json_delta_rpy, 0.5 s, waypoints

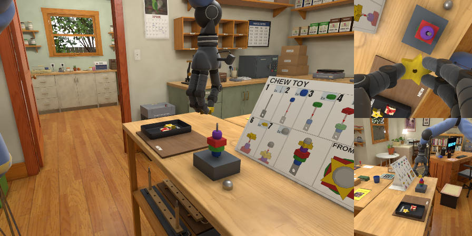R 580 -541 193, 2 1 -100, -99 13 -2, 25, tips 0 -24 176, 15 24 178, -15 24 177. Base. Camera -42 -854 354, 79 54 -28, 56 -83 -2

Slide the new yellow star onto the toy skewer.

{"arm": {"position": {"x": -24.1, "y": -21.0, "z": -0.5}, "rotation": {"roll": -0.5, "pitch": 1.0, "yaw": -3.0}, "grip": 0.07, "thumb": {"thumb_x": 0.0, "thumb_y": 7.6, "thumb_z": -2.3}, "index": {"index_x": 0.0, "index_y": -7.5, "index_z": -2.0}, "middle": {"middle_x": 0.0, "middle_y": -5.2, "middle_z": -1.5}}}
